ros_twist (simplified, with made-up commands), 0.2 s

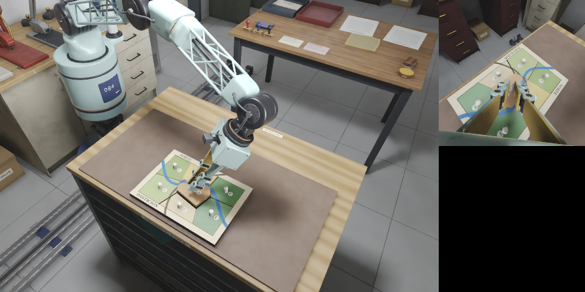R 940 -314 84, -40 -34 -85, -65 76 0, 13. Base. Camera 1345 -771 882, -39 58 -72, 82 57 1

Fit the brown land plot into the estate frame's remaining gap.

twist: {linear: {x: -0.001, y: -0.001, z: -0.007}, angular: {x: 0.00, y: 0.00, z: 0.00}}
gripper: {position: 0.000}
cmd_vel: {linear: {x: 0.000, y: 0.000}, angular: {z: 0.00}}
